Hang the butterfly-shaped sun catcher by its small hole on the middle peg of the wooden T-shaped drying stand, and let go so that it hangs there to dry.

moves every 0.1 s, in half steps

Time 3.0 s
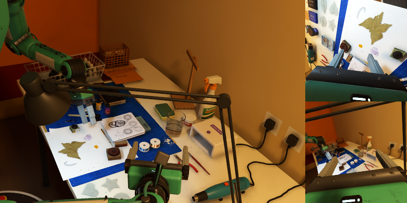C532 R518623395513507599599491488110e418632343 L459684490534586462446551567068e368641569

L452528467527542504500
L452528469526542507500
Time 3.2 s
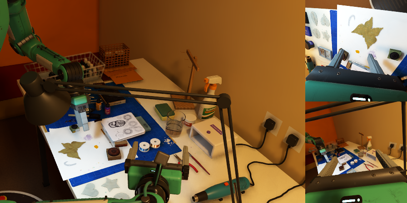C532 R518623395513507599599491488110e418632343 L454687486527590467457542580068e372642570

L451528472527540509500
L453526476528540510500
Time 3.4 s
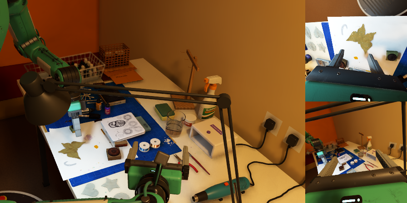C532 R518623395513507599599491488110e418632343 L447692482518595475472529591068e377643569

L454524480528540510500
L460522486526536511500
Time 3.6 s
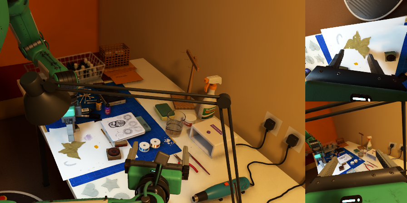C532 R518623395513507599599491488110e418632343 L444694481512597481482521596068e382645566

L465518490524530511500
L471514492521524510500
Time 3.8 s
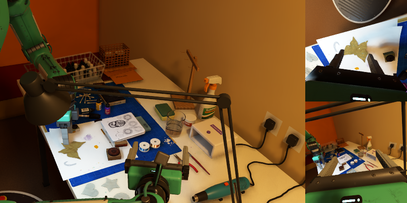C532 R518623395513507599599491488110e418632343 L440696480507599489493511599068e386647564

L478510495518520510500
L485506495512514507500
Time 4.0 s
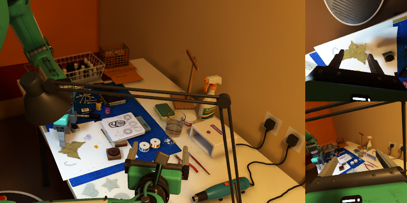C532 R518623395513507599599491488110e418632343 L437698479502600497502503600068e389649561

L489504498508508505500
L493502500505504504500
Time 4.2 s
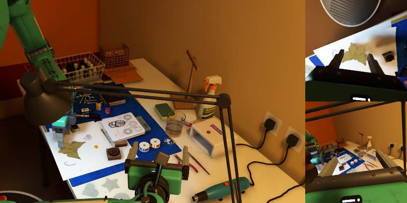C532 R518623395513507599599491488110e418632343 L436698479500600500504500600068e391649560

L496500501503502501500
hold
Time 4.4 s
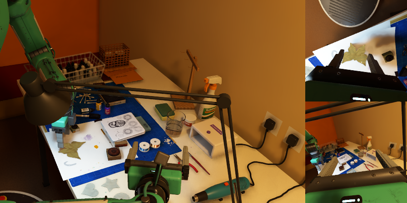C532 R518623395513507599599491488110e418632343 L436698479500600500505500600068e391649560

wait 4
L498498501
hold
hold
L498500501
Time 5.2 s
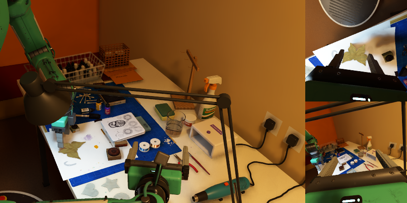C532 R518623395513507599599491488110e418632343 L436698479500600500505500600068e391649560

L499512503
L498526504
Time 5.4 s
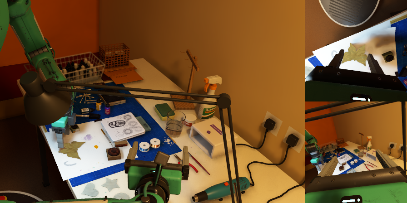C532 R518623395513507599599491488110e418632343 L436699479500600500505500600068e391649560

L498534504
L499538503
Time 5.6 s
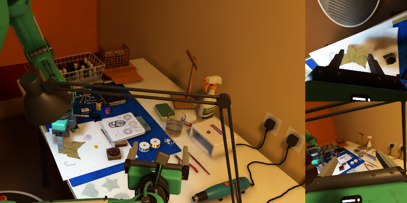C532 R518623395513507599599491488110e418632343 L436703480500600500505500600068e390649560

L498530501
L498520501
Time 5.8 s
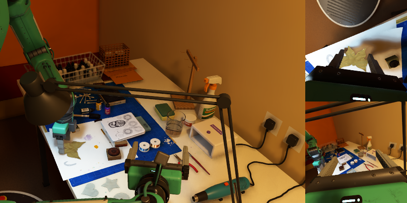C532 R518623395513507599599491488110e418632343 L436707480500600500505500600068e389650560

L498514501
L498510501
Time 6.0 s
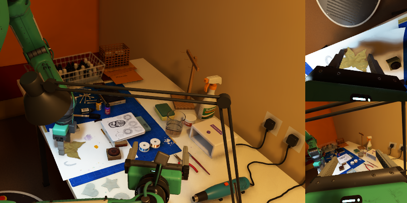C532 R518623395513507599599491488110e418632343 L436709480500600500505500600068e389650560

L497506499
L499506498498500501497
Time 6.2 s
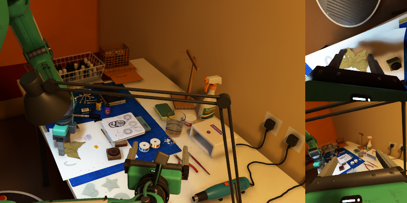C532 R517623395513507599599491488110e418632343 L436709480500600500505500600068e389650560

hold
L497506499500500500497
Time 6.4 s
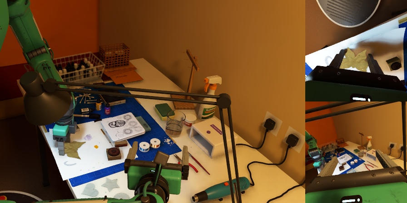C532 R517623395513507599599491488110e418632343 L436709480500600500505500600066e389650559

hold
L498506501498500501497
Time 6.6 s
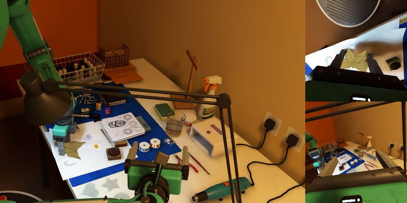C532 R517623395513507599599491488110e418632343 L436709480500600501505499600064e389650559

hold
L498506501500500500497
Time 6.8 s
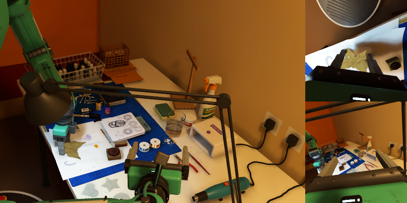C532 R517623395513507599599491488110e418632343 L436709480500600500504500600062e389650559

hold
L498504501498500501497
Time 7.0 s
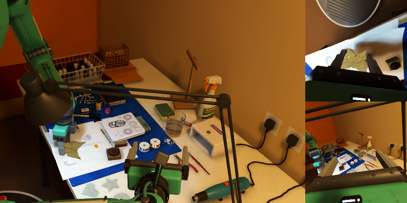C532 R517623395513507599599491488110e418632343 L436709480500600500505500600062e389650559

L498496501
L498486501500500500497
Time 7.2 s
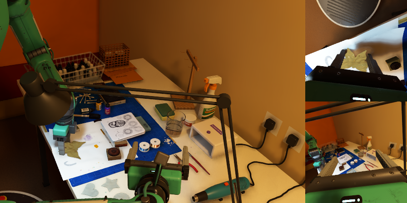C532 R517623395513507599599491488110e418632343 L436709480500600500504500600062e389650560

L498474501499500498497
L497468499
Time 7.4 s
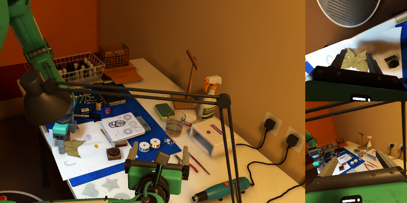C532 R518623395513507599599491488110e418632343 L436706480500600500504500600062e389649560

L497470499
L498476501
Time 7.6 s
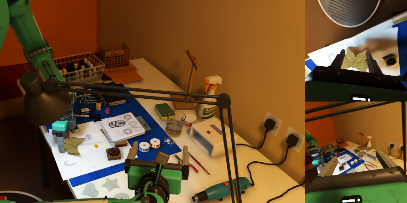C532 R517623395513507599599491488110e418632343 L436703480500600500505500600062e389649560

hold
L500496500
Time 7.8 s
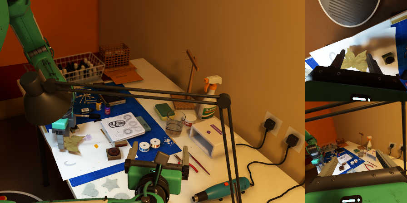C532 R518623395513507599599491488110e418632343 L436701480500600499505501600062e390649561

hold
hold
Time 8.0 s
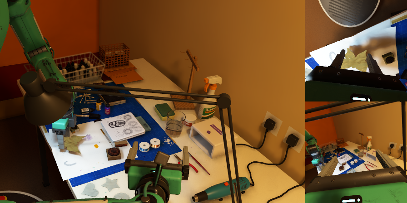C532 R518623395513507599599491488110e418632343 L436701480500600500504500600062e390649560

L507486503499504496500
L517470508498510489500
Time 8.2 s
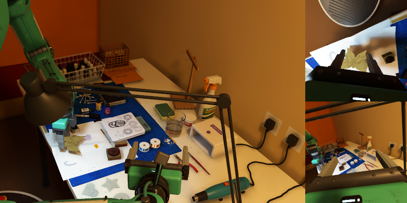C532 R518623395513507599599491488110e418632343 L436701480500600500505500600062e390649561

L531454518498518482500
L544444527501524476500
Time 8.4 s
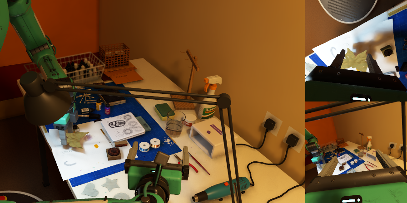C532 R518623395513507599599491488110e418632343 L440696482508600498512501599062e392647564

L558440534506530472500
L568440542510536472500
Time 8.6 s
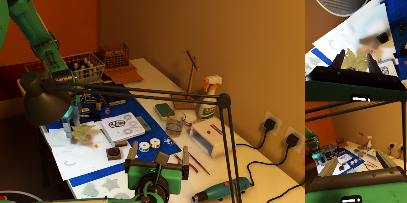C532 R517623395513507599599491488110e418632343 L447689485518598499523497597062e396643569

L570444550517538475500e559446550
L571450554522538476500
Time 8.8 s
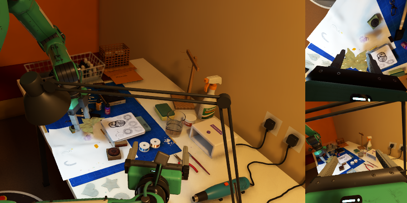C532 R518623395513507599599491488110e418632343 L455683491527596501536488593062e403637575

L572456556524536478500
L569460555527536480500
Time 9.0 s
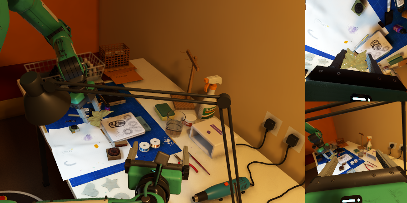C532 R518623395513507599599491488110e418632343 L461679495534594505545480587062e408631579

L566464557530536483500
L564468558531536485500
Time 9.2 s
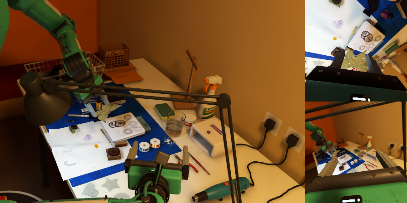C532 R518623395513507599599491488110e418632343 L468675501541591510554467577062e412625583

L565468560533536485500
L564470561535534487500
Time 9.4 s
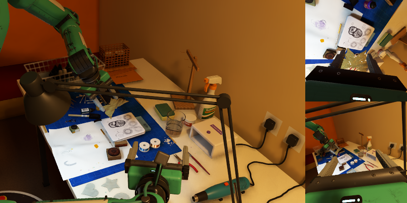C532 R518623395513507599599491488110e418632343 L476672508547587514562456565062e415618587

L561472561534534490500
L557474563535532492500
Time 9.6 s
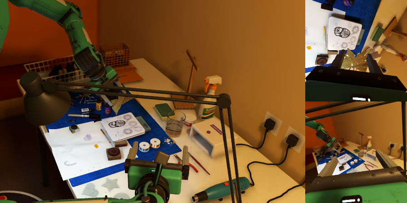C532 R518623395513507599599491488110e418632343 L484668517554582520569443546062e417612590

L557474566538532492500
L554474565536534493500
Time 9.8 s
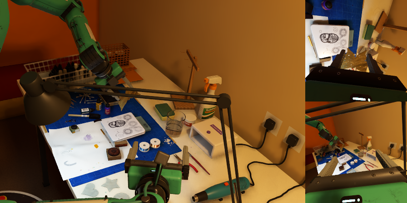C532 R518623395513507599599491488110e418632343 L491665524559577524572436528062e418607593

R497498499 L552474566537534495500
L551474567537532495500
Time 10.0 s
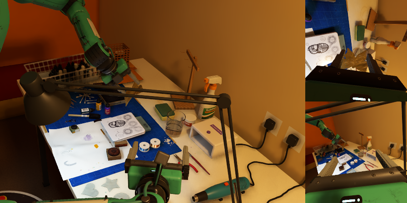C532 R518623396513507599599491488110e418632343 L497662532564572526573432509062e418600596

L546474568536532496500
L545472569536534496500
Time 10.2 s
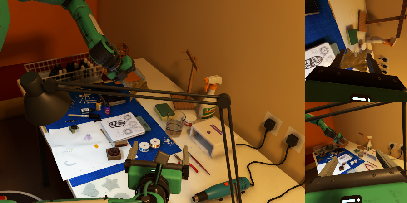C532 R518623396513508599599491488110e418632343 L501661537567569528573431496062e418594598

L543474570537534498500
L541474571537534498500
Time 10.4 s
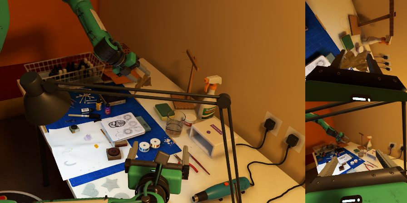C532 R518623396513507599599491488110e418632343 L507657547572563528569433472062e417587601

L540474572536534496500
L540474572536534496500
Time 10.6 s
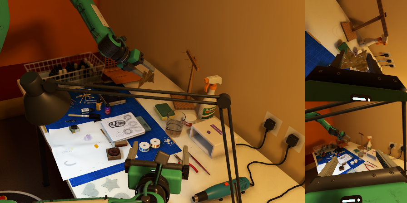C532 R518623396513507599599491488110e418632343 L512654555576559527564438455062e415581603

L540476569537534495500
L544478567539532494500
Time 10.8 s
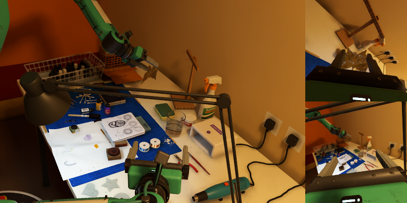C532 R518623396513508599599491488110e418632343 L517652563580554525556444439062e414575604

L546480563538530492500
L550482558538528492500
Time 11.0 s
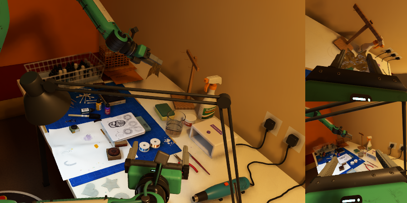C532 R518623396513508599599491488110e418632343 L522650570584549523547453425062e413573604

L552486547537524490500
L552490536531520489500
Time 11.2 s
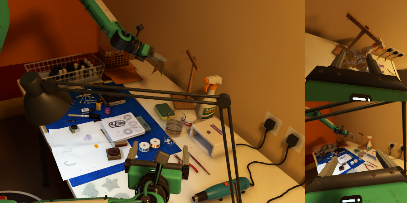C532 R518623396513508599599491488110e418632343 L528649576588543521538464415062e413574604

L547494522525514491500
L540496514521510491500
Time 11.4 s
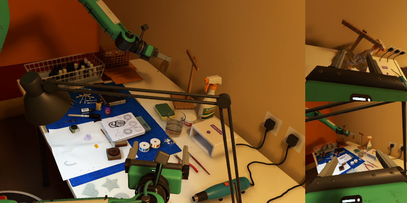C532 R518623396513508599599491488110e418632343 L534648579590538520532471410062e414577604

L529496508515506493500
L518496502508504495500
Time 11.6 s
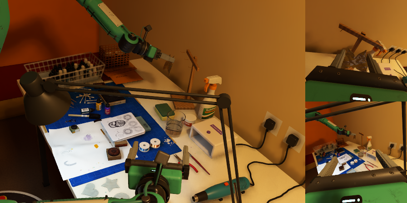C532 R518623396513508599599491488110e418632343 L537648580592535519529476407062e415580603

L507496500
L499498498502500499500
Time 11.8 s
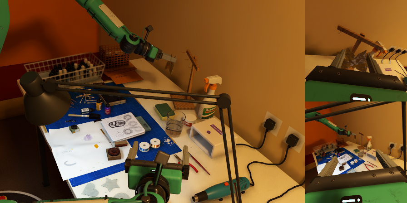C532 R518623396513508599599491488110e418632343 L539648580592534519528477407062e416581603

hold
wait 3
L496494498
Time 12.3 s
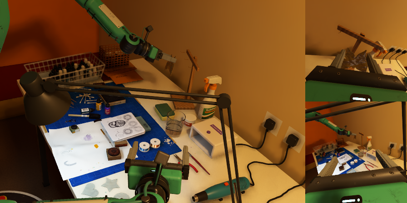C532 R518623396513508599599491488110e418632343 L539648580592533519528477407062e416581602

hold
hold
